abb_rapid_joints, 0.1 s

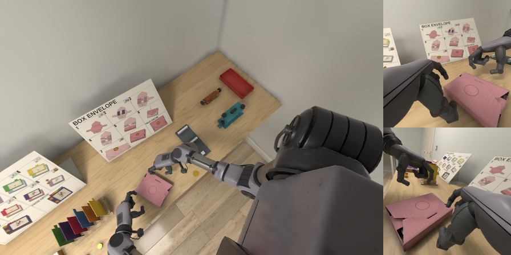R joints -7 -5 80 54 -46 -52, 390 -76 846, 3 46 -89, 87 42 25, 31, tips 16 15 111, 24 78 112, 5 43 74, -11 40 66, -27 38 59. L joints -4 -3 81 54 -53 -44, 404 82 870, -5 -52 -85, -88 42 -20, 36, tips 16 -11 115, 24 -82 116, 5 -44 74, -11 -40 66, -27 -38 59. Torso joints 760. Base. Camera 188 -50 1768, 18 -33 -93, -87 -49 0
T_ROB_R: MoveAbsJ [-6.8,-4.7,79.7,54.0,-45.8,-52.5], vmax, fine, tool0;
T_ROB_R: g_MoveTo 30.9;
T_ROB_R: Set_thumb [15.8,14.6,110.8];
T_ROB_R: Set_index [23.7,77.8,111.7];
T_ROB_R: Set_middle [5.0,43.1,73.9];
T_ROB_R: Set_ring [-11.3,39.9,65.8];
T_ROB_R: Set_little [-27.0,37.5,59.4];
T_ROB_L: MoveAbsJ [-4.2,-2.6,81.3,53.9,-52.6,-44.1], vmax, fine, tool0;
T_ROB_L: g_MoveTo 36.3;
T_ROB_L: Set_thumb [16.3,-11.4,114.7];
T_ROB_L: Set_index [23.9,-81.9,116.3];
T_ROB_L: Set_middle [5.0,-43.5,74.1];
T_ROB_L: Set_ring [-11.3,-40.2,66.0];
T_ROB_L: Set_little [-27.1,-37.7,59.4];
Set_torso [759.7];
Set_base [0.0,0.0,0.0];

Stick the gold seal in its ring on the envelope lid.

T_ROB_R: MoveAbsJ [-14.4,-5.3,89.0,44.4,-46.1,-49.9], vmax, fine, tool0;
T_ROB_R: g_MoveTo 25.1;
T_ROB_R: Set_thumb [15.9,20.4,108.5];
T_ROB_R: Set_index [23.2,72.1,109.0];
T_ROB_R: Set_middle [5.0,43.4,73.3];
T_ROB_R: Set_ring [-11.5,39.9,65.9];
T_ROB_R: Set_little [-27.2,37.5,59.2];
T_ROB_L: MoveAbsJ [-9.0,5.3,88.0,69.6,-53.0,-51.8], vmax, fine, tool0;
T_ROB_L: g_MoveTo 37.1;
T_ROB_L: Set_thumb [15.8,-10.9,114.7];
T_ROB_L: Set_index [23.9,-82.5,115.9];
T_ROB_L: Set_middle [5.0,-43.5,74.2];
T_ROB_L: Set_ring [-11.4,-40.2,66.0];
T_ROB_L: Set_little [-27.1,-37.8,59.4];
Set_base [0.0,0.2,0.0];
